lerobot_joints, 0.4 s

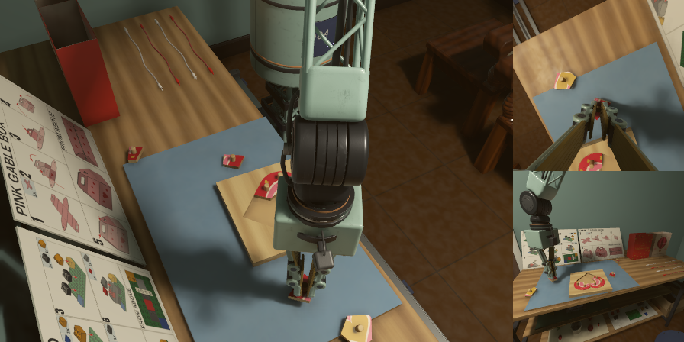R joints 31 53 89 0 38 2, 781 -449 70, 0 -1 -100, -55 -84 0, 10. Torso joints 152. Base. Camera 1086 -704 827, -58 30 -76, 46 89 0
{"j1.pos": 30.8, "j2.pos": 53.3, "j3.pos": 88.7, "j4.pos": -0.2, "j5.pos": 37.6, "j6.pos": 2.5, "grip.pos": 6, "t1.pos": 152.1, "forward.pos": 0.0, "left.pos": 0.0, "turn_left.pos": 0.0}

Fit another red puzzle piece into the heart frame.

{"j1.pos": 31.8, "j2.pos": 49.2, "j3.pos": 95.6, "j4.pos": -0.2, "j5.pos": 35.3, "j6.pos": -28.9, "grip.pos": 0, "t1.pos": 152.1, "forward.pos": 0.0, "left.pos": 0.0, "turn_left.pos": 0.0}
